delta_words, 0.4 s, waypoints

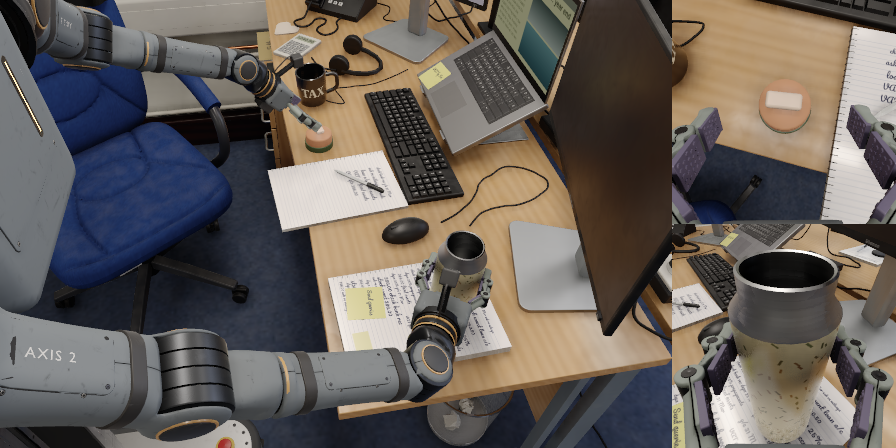R 192 703 537, 39 21 90, 92 0 -40, 75. L -78 772 1064, 58 76 30, 46 0 -89, 106. Camera 872, -1 74 67, 100 1 0

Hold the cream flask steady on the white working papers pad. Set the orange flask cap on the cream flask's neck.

R right 0 tipaway 0 close 10 L right 22 down 62 away 12 ccw 13 close 6
